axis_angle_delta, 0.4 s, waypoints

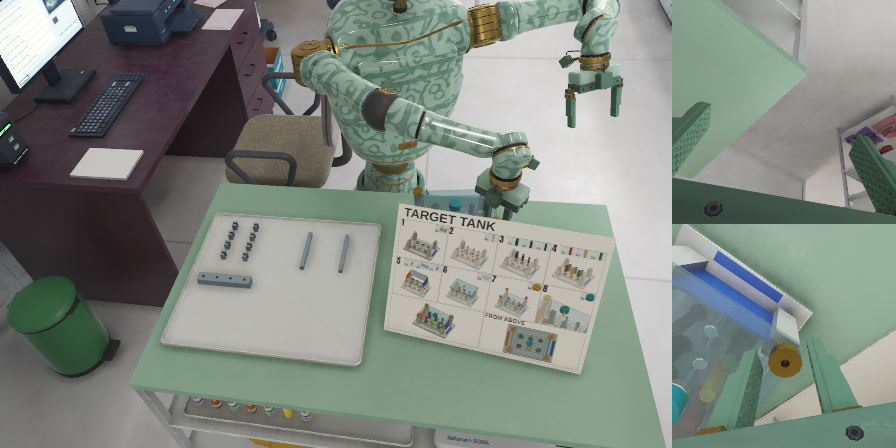R 564 62 114, 0 0 -100, 87 49 0, 36. L 428 379 231, 38 0 -92, 0 100 0, 110. Base. Camera 1312 -477 1056, -67 13 -73, 28 96 -8

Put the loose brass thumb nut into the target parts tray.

right position: 0.0 0.0 0.0; rotation: -0.03 0.20 -0.98 0.2; gripper: 0.5
left position: 0.0 0.0 0.0
base: 0.0 0.0 0.0
